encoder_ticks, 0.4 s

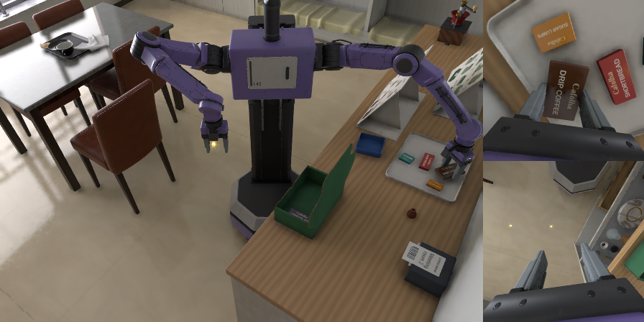R joints 142 51 38 127 -47 -79 80, 404 -210 187, 0 0 -100, 0 100 0, 59. L joints 123 53 -25 60 13 -57 70, 379 711 36, 1 0 -100, -94 -34 -1, 56. Torso joints 740. Base. Camera 1453 -12 1174, -70 -7 -71, -5 100 -6
3661,2629,2479,3490,1517,1148,2954,59,3444,2650,1762,2730,2195,1399,2842,56,740,0,0,2048

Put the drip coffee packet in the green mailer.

3661,2629,2479,3490,1517,1148,2954,59,3688,2476,1637,3115,2113,1569,2803,47,740,0,0,2048
